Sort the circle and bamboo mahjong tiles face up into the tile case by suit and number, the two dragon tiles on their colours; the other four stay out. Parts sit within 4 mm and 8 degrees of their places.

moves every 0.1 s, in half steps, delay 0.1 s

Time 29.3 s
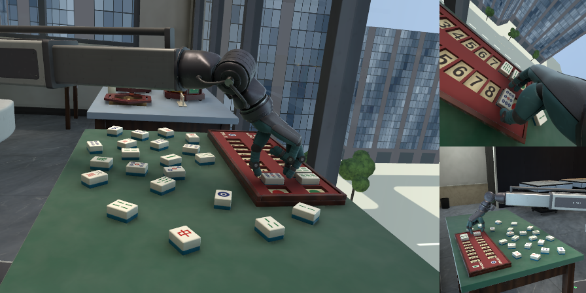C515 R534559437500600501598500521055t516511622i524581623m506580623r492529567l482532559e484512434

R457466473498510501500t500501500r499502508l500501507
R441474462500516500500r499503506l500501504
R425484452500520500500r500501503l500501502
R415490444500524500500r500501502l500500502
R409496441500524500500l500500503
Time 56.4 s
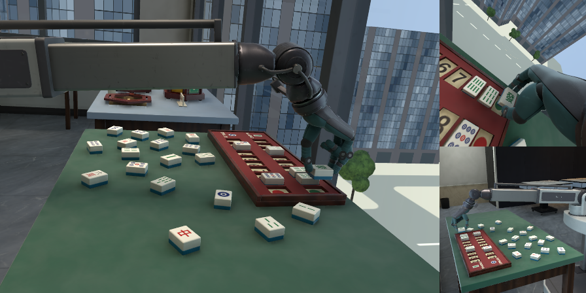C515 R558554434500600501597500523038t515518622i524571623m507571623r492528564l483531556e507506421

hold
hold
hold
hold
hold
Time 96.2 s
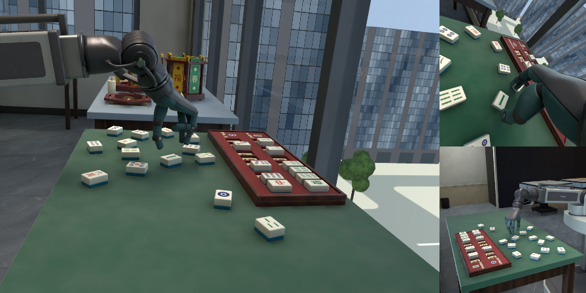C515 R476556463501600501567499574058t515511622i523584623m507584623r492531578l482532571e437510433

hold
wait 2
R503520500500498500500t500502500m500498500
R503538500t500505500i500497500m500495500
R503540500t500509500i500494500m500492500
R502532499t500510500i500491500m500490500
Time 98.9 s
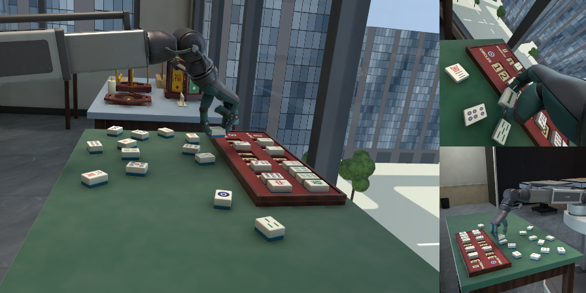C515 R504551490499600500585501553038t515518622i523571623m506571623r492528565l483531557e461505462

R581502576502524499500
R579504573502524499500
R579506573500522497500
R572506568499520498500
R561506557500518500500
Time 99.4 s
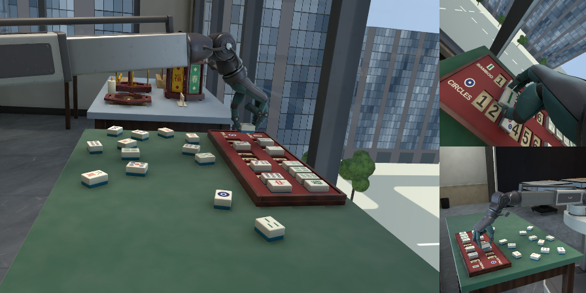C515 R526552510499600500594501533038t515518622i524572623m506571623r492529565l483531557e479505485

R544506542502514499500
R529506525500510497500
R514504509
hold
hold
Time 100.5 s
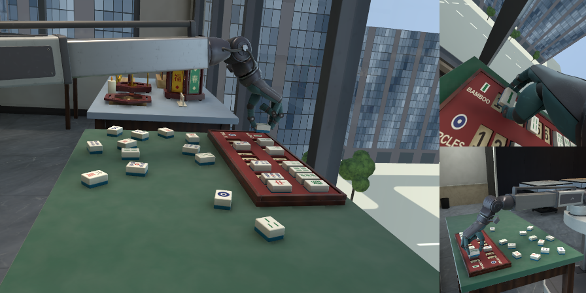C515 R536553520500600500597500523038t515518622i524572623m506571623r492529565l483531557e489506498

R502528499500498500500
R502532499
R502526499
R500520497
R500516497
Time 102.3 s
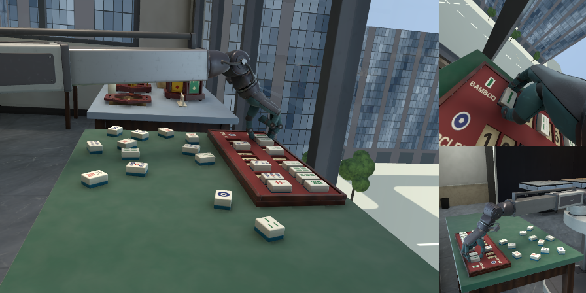C515 R536562521500600500597500524043t515516622i524574623m506574623r492529565l483531557e489513498

R488466494501508502500t500493500i500510500m500510500r499499506l500501509
R476462491501518502500t500497500r499502509l500501506
R456466486500528500500t500500501l500501504
R434472480500534500500t500502501i500500499r500502505l500500502
R418484475500538500500t500502500i500499500r500501503l500501506
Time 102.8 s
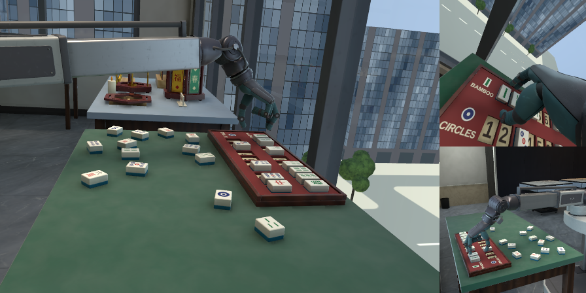C515 R529553519500600500600500509060t515510622i524585623m506584623r492530575l483531565e483507498

R407492471498538501500
R400496468498538501500
R400498468498538501500
R400500468498540501500
R401500470498538501500
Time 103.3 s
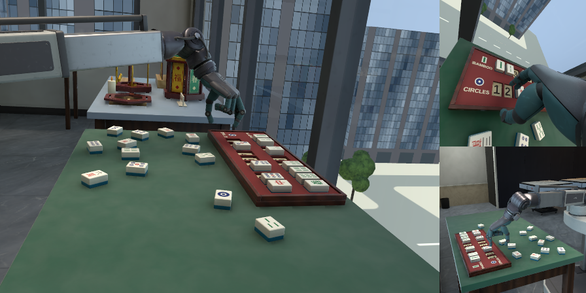C515 R504551511500600501597500474058t515511622i524584623m506585623r492531578l482532570e459505499

R403500469498538501500
R403500469500538503500
R401500470500538503500
R403502469498538501500
R403504469497538502500
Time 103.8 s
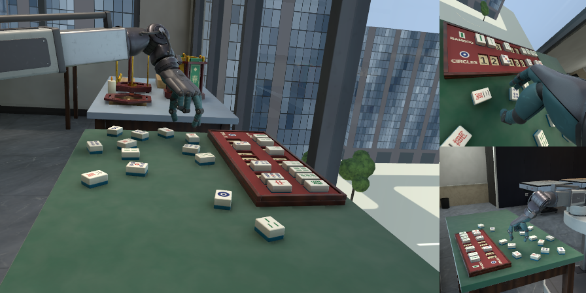C515 R480551504501600501584500446058t515511622i524584623m506585623r492531578l482532570e437505498

R404508470498538504500
R411512473500540503500
R423514476500538503500
R445512481500532503500
R463510488500526503500
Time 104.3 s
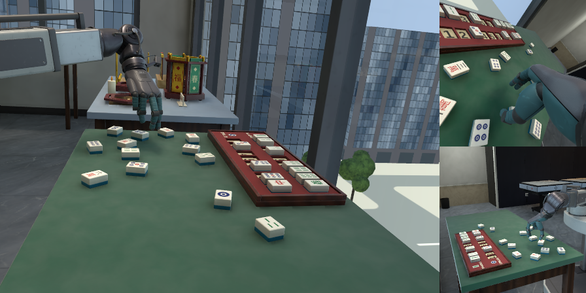C515 R455554497501600501558500418058t515511622i524584623m506585623r492531578l482532570e420507498

R482506493500514503500
hold
R502502499
R502502499498500501500
R502500499
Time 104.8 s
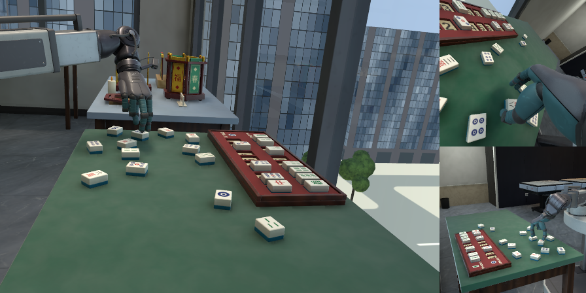C515 R451555496500600501550501414058t515511622i524584623m506585623r492531578l482532570e418508498

hold
B499499500
B493495500
B481486500
B468477500
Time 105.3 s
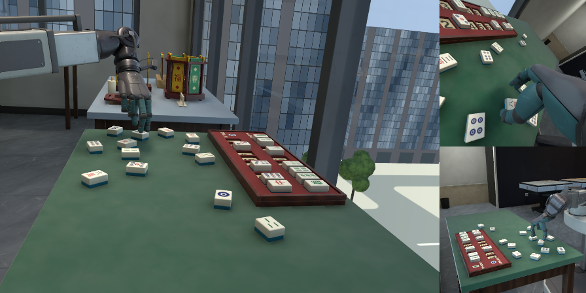C515 R450555495500600500550500414058t515511622i524584623m506585623r492531578l482532570e417508498

B460471500
B458470500
B461472501
B469478501
B481486500
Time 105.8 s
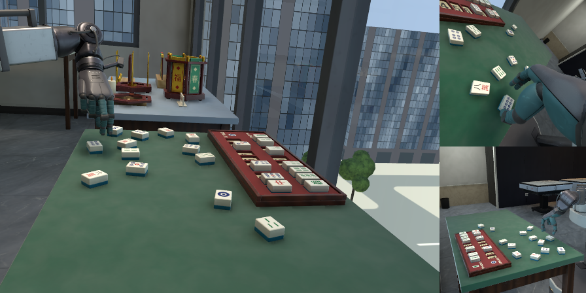C515 R429555479500600500551500414058t515511622i524584623m506585623r492531578l482532570e398508484

hold
hold
hold
hold
hold
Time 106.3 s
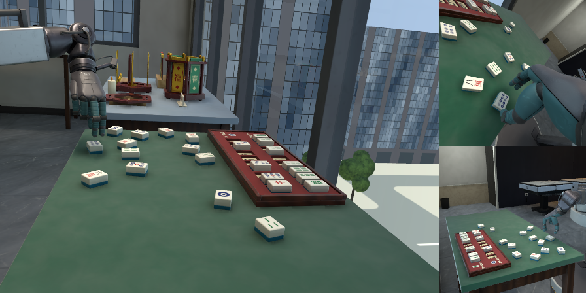C515 R427555477500600500551500414058t515511622i524584623m506585623r492531578l482532570e394508480

hold
hold
R500522497i500501500m500498500
R500542497500502500500t500504500i500497500m500495500
R502544499t500507500i500493500m500492500
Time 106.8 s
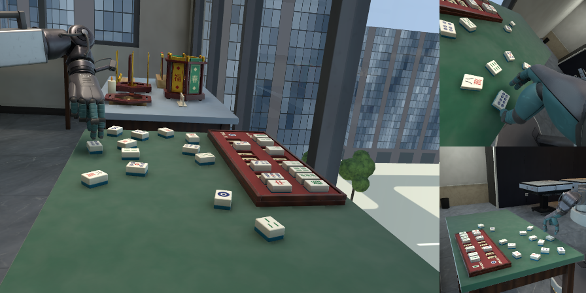C515 R426557477500600500551500414058t515512622i524584623m506584623r492531578l482532570e393510480

R503536498t500510500i500490500m500490500
R502522496t500509500i500491500m500494500
R500514497i500493500m500494500
R502506499t500496499m500497499
Rt501504498i499493499m500494498r500499497l500500499
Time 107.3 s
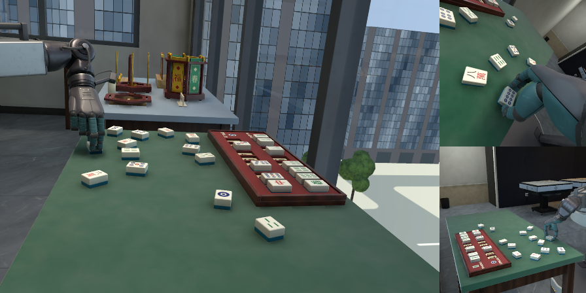C515 R426565477500600500550500413039t515520623i524574623m506574624r492531578l482532570e393516480

Rt501513496i499492498m500492497r500499496l501499496
Rt502516496r500499496
R502498499t501516497i499491499m499492499r500499496l502499496
R502488499t501513498i499491499r500499496l501500496
R503474498t501511498i499492499m500493498r500499496l501500496
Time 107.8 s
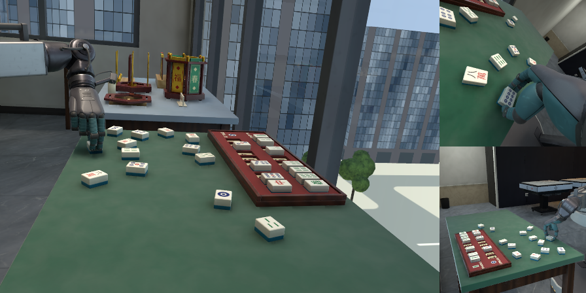C515 R426565477500600500550500413037t515519621i524571623m506571623r492530574l483531565e393517480

R515458493500496500500t501511498i499493499m500494498r500499496l501500496
R531448491500490500500t501510498i499494499m500495498r500499496l501500496
R553452484501482502500r500499496l500500497
R574462478500476500500t500509498m500496499r500499496l500500498
R593476474500468500500r500500496l500500498
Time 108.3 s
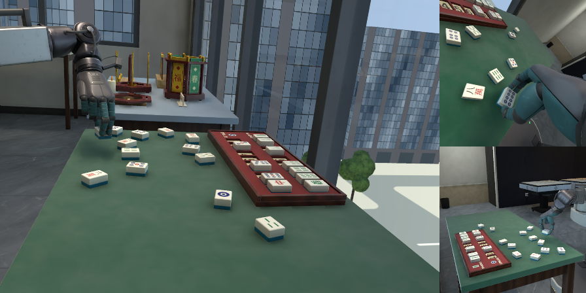C515 R434554475499600500558501418038t515518622i523571623m506570623r492528568l484531558e398508478

R605488473502464499500i500495499
R611496470502462499500
R612500469500460497500t501511499r500501497
R612500469500460497500
R613500466502462499500t501510499
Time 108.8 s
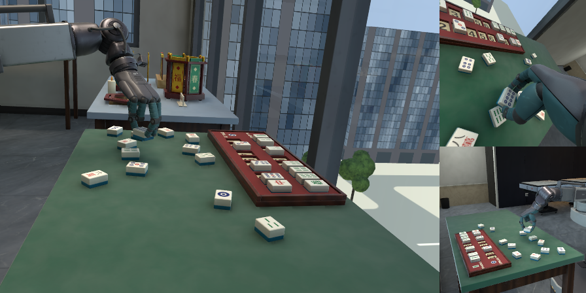C515 R462551468499600500581501442038t515518622i524571623m507571623r492529565l483531556e416505467

R614500468502462499500
R614502468502462499500t501510498
R612502469500462497500
R610502469500462497500
R611502468502460499500
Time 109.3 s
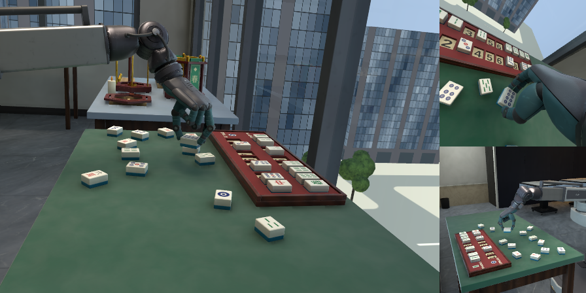C515 R491551460499600499596501473038t515518622i524571623m507571623r492529564l483531556e440504454

R612502469502460499500
R612502469502462499500
R610504469503462498500
R599506472503466498500
R587508476502470499500
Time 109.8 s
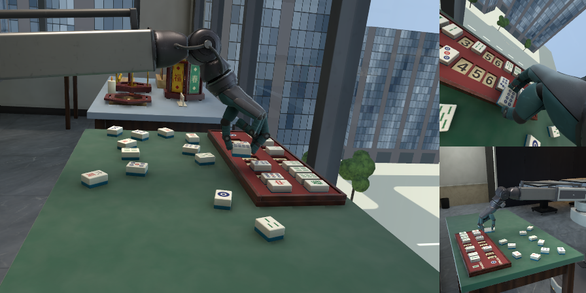C515 R520552452499600500600501508038t515518622i524571623m507571623r492529564l483531556e467504440

R564508481502478499500
R543506487502486499500
R520502493
hold
R500500497
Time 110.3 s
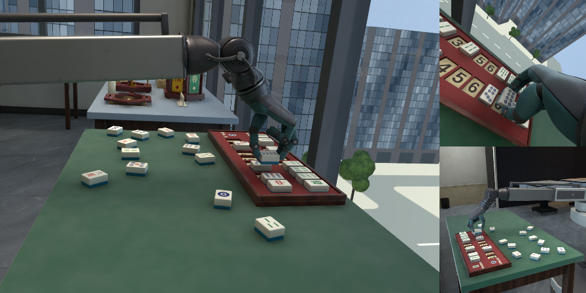C515 R532553448499600500597501522038t515518622i524571623m507571623r492529564l483531556e483506432

hold
hold
R500500500500498500500
hold
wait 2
R499514496
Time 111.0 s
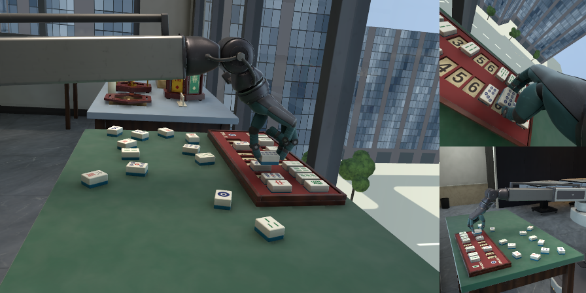C515 R532553448500600500597500523038t515518622i524571623m507571623r492529564l483531556e483506432

R498530491
R498534491
R500526493
R500520497
R500516497
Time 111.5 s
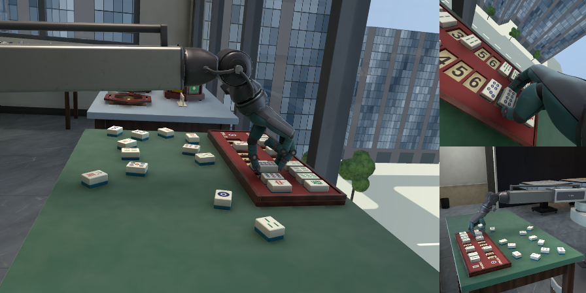C515 R532559447500600500597500523038t515518622i524571623m507571623r492529564l483531556e482511431

R499512498
R499506498
R502504499t502509498
hold
hold
hold
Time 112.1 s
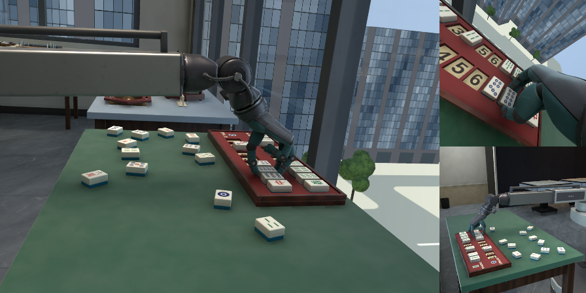C515 R532562447500600500597500523038t515518622i524571623m507571623r492529564l483531556e482514431

R499500498t501505500i500498500m500498500r500500499
Rt500500501i499500500m500501500r500500499
Rt500499500i500501500r499500500
R502500499r499500500
Rt500499500i500501500m500501500r500500499
Rt500499500i500501500r500500499
R499488498t500495500i500505500m500505500r500500501l500500501
R499474498t500493500i500510500m500511500r500500505l499500505
R486464498t500495500i500509500r499501510l500499507
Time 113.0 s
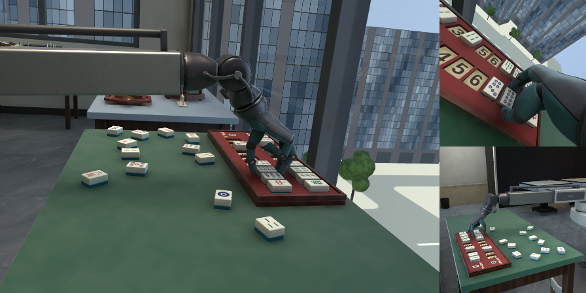C515 R532561447500600500597500523048t515513622i524576623m507576623r492529565l483531557e482513431

R470462498500502500500t500498500i500506500l500501507
R449466496500506500500t500501500r499502507l500501507
R428474495500508500500r500502504l499502507
R407484493500508500500l500501502
R394490493500510500500l500501502
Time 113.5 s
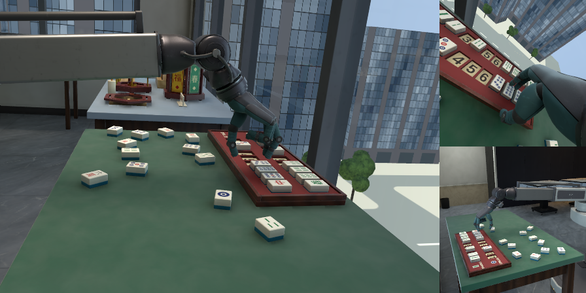C515 R519553447500600500598500519058t515511622i524584623m507584623r491531577l482532568e471506431

R390494494500510500500r500500501l500501502
R390498494500510503500l500500503
R390500494500510503500
R390502494500510503500l500500501
R390504494498512501500
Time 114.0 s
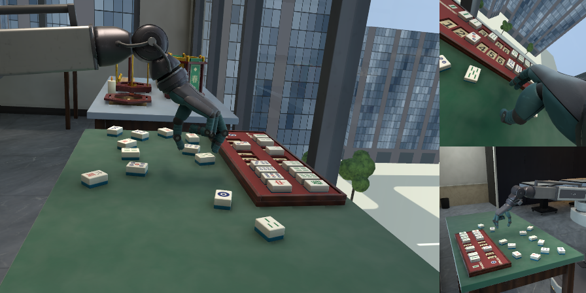C515 R490552446500600500600500510058t515511622i524584623m507584623r491531579l482532570e442505431

R390510494498512501500
R401516495501510502500
R415518494501508502500
R439516496
R460512498500504503500
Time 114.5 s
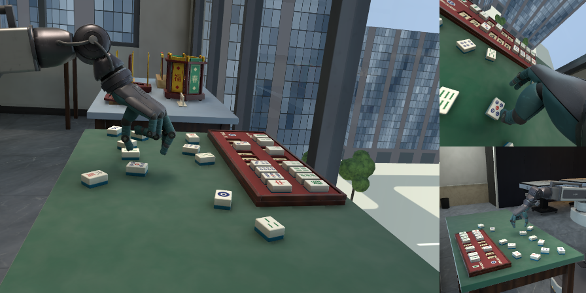C515 R464555444501600500600499500058t515511622i524584623m507584623r491531579l482532570e415508431

R480508497
hold
hold
hold
hold
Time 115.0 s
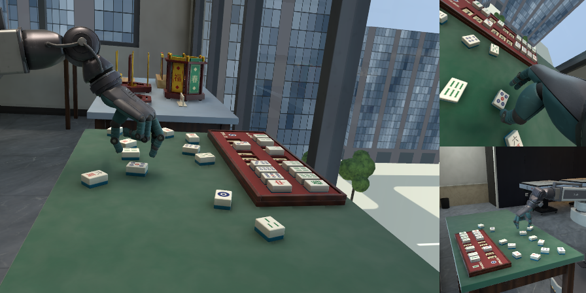C515 R460556445500600500600500499058t515511622i524584623m507584623r491531579l482532570e410510431

R503518500t500502500i500498500m500498500
R504538502500498500500t500505500i500495500m500495500
R505540504t500508500i500492500m500491500
R504532502t500510500i500490500m500490500
R503522500t500508500i500495500m500495500
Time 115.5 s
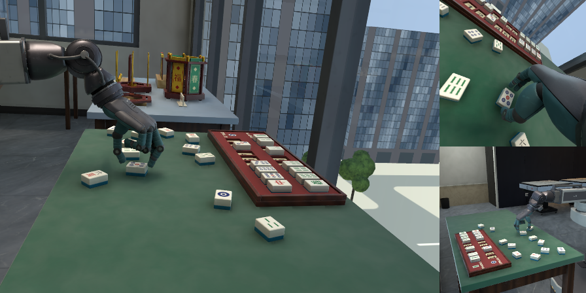C515 R460562445499600500600501500048t515516622i524579623m507579623r491531579l482532570e410514431

R502514499t500506500i500495500m500496500
Rt500500499i499497500m499497499r500500499
R500502497t501507498i499493499m499493498r500499496l501499497
Rt501514496i499491498m499491497l502499496
Rr500499496
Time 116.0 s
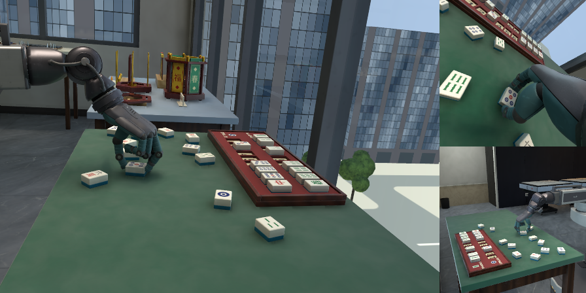C515 R460565445500600500600500500038t515519622i524572623m506572623r492531577l482532568e410517431

R502498499t501516496i499490499m500490498r500499496l502499496
R502488499t501514497i499491499m500491498r500499496l501499496
R503476500t501512497i499492499m500492498r500499496l501499496
R514458505t501511498i500493499m500493499r500499496l501500496
R529448511500498500500i500494499m500494499r500499496
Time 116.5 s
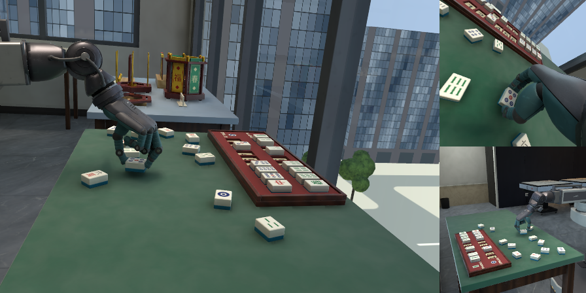C515 R461562446500600500600500500038t515518622i524571623m506571623r492529571l484530562e410515432

R549450521500494500500t500511498m500495499r500499496l500500498
R566462530500492500500t500510498r500499496l500500498
R585478538500492500500i499495499r500500496
R595488545500490500500l500501499
R601494546502490499500
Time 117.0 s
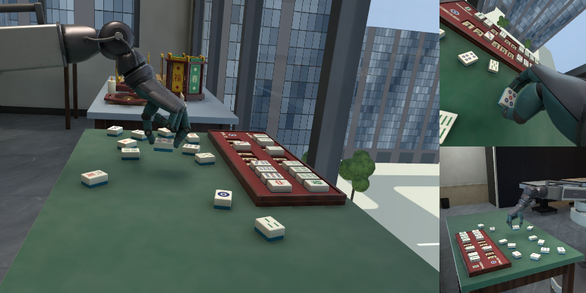C515 R474552452499600499600501505038t515518622i524571623m506571623r492528567l484530558e425506437

R602498548502490499500t501510498r500500497l500501500
R602502548502490499500
R602502548502488499500
R599502547502488499500
R598504546502490499500
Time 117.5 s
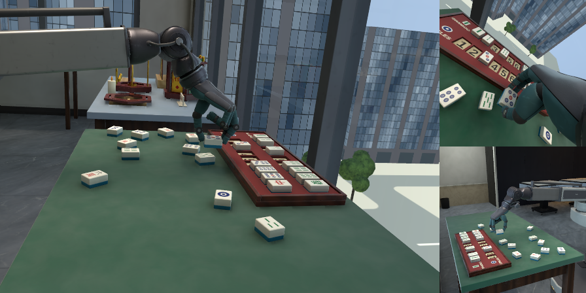C515 R504552466499600499599501516038t515518622i524571623m506571623r492528564l483531557e452505448

R591506543502492499500
R578508536500492497500
R556506527500494497500
R536504518502496499500
R518502507
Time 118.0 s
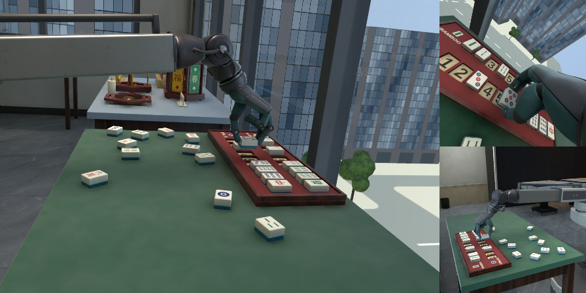C515 R524553476499600499597501522038t515518622i524571623m506571623r492528564l483531557e474506456

R506502501
hold
hold
hold
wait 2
R500514497
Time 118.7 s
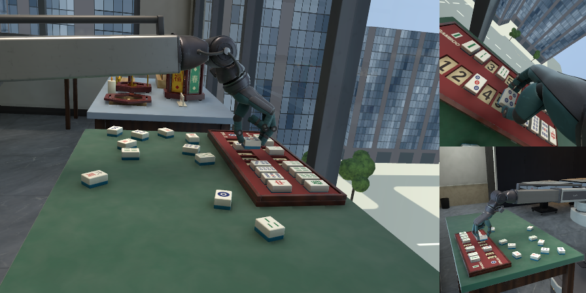C515 R525553477500600500597500523038t515518622i524571623m506571623r492528564l483531557e476506457

R503528498500498500500
R503532498
R502526499
R500520497
R500516497
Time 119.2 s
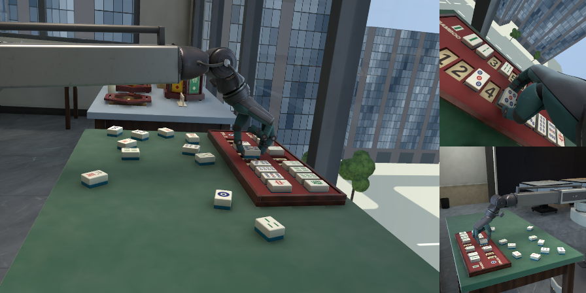C515 R525560477500600500597500524038t515518622i524571623m506571623r492528564l483531557e477511457

R500510497
R500506500
hold
R500502497
hold
hold
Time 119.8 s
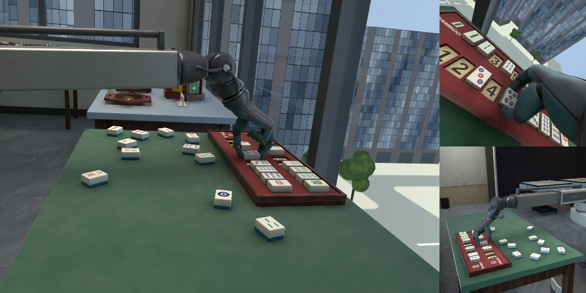C515 R525562477500600500597500524038t515518622i524571623m506571623r492528564l483531557e476514457

R502500499t501507499i500497500m500496499
Rt500502500i500499500m500499500r500500499
R500500497t500499500i500501500m500501500r500500501
Rr499500500
Ri500501500m500501500r500500499
R502496499t500499500i500501500m500501500r500500499
R500486500t500497500i500503500m500503500
R499476498t500494500i500508500m500508500r500500503l500500504
R488466497t500493500i500510500m500511499r499501506
R474462495t500496500l500500508
